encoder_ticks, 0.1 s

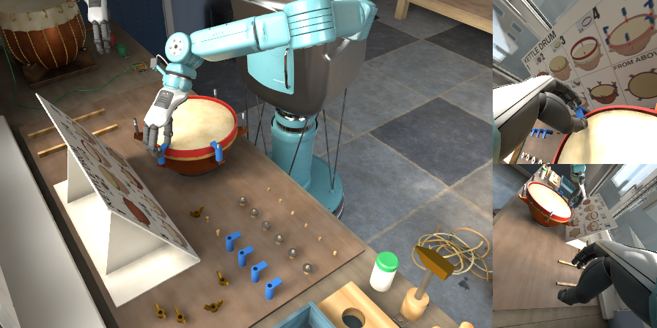R joints 70 72 -34 107 100 -80 -20, 499 -330 212, 0 0 -100, 62 79 0, 60, tips 15 9 124, 21 84 125, 4 84 125. L joints 126 18 -119 92 69 -70 103, 636 107 154, 6 -1 -100, -93 -37 -5, 30, tips 15 -24 125, 24 -69 126, 6 -70 126. Torso joints 185. Base. Camera 1046 800 790, -52 -53 -67, -71 71 -1
2840,2865,1657,3269,3182,1139,1817,60,15,9,124,21,84,125,4,84,125,3481,2257,697,3097,2830,1248,3214,30,15,-24,125,24,-69,126,6,-70,126,185,0,0,2048

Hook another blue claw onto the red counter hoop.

2840,2865,1657,3269,3182,1140,1817,60,15,9,124,21,83,125,4,85,125,3481,2256,697,3097,2830,1248,3214,34,15,-22,125,24,-71,126,6,-73,126,185,0,0,2048
